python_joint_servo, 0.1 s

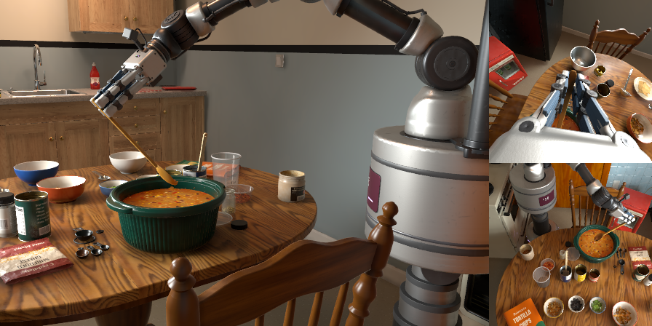R joints 1 54 63 59 43 92, 774 140 363, 50 58 -65, 75 -66 0, 15. Torso joints 152. Camera 292 1090 483, 16 -96 -24, -98 -17 2
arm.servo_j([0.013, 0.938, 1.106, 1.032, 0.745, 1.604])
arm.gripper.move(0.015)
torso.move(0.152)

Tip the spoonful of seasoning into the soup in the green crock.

arm.servo_j([0.082, 0.862, 1.321, 1.403, 0.783, 1.205])
arm.gripper.move(0.000)
